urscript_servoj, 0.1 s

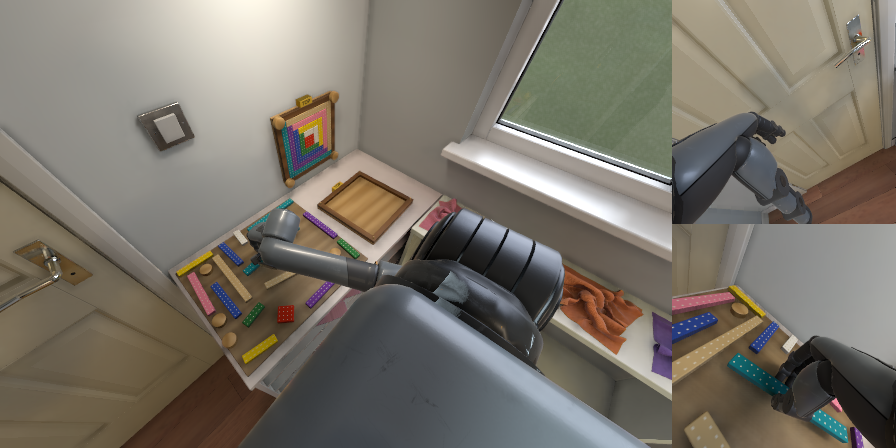R joints -2 26 -22 107 6 -62 30, 529 -240 47, 0 -1 -100, 100 0 0, 17, tips 16 29 124, 25 62 125, 6 63 124, -13 41 62. L joints 1 45 24 119 49 -90 5, 495 472 289, 0 0 -100, -100 0 0, 96, tips 17 13 122, 29 -106 123, 6 -107 125, -18 -107 121. Torso joints 744. Base. Head -50 51. Camera 99 -59 693, 40 -49 -78, -77 -64 0
servoj([-0.0313, 0.4614, -0.3758, 1.8719, 0.1107, -1.0828, 0.5152]) # right
rq_move(210) # right
set_thumb([0.016, 0.029, 0.124]) # right
set_index([0.025, 0.062, 0.125]) # right
set_middle([0.006, 0.063, 0.124]) # right
set_ring([-0.013, 0.041, 0.062]) # right
servoj([0.0120, 0.7880, 0.4118, 2.0686, 0.8625, -1.5664, 0.0935]) # left
rq_move(0) # left
set_thumb([0.017, 0.013, 0.122]) # left
set_index([0.029, -0.106, 0.123]) # left
set_middle([0.006, -0.107, 0.125]) # left
set_ring([-0.018, -0.107, 0.121]) # left
set_torso([0.744])
set_base([0.000, 0.000, 0.0000])
set_head([-0.8775, 0.8881])

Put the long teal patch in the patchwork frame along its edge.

servoj([-0.0520, 0.4356, -0.3241, 1.9239, 0.0382, -1.1771, 0.6129]) # right
rq_move(249) # right
set_thumb([0.017, 0.041, 0.121]) # right
set_index([0.024, 0.055, 0.123]) # right
set_middle([0.006, 0.058, 0.122]) # right
set_ring([-0.013, 0.041, 0.060]) # right
set_base([0.000, 0.000, -0.0002])
set_head([-0.8758, 0.8881])
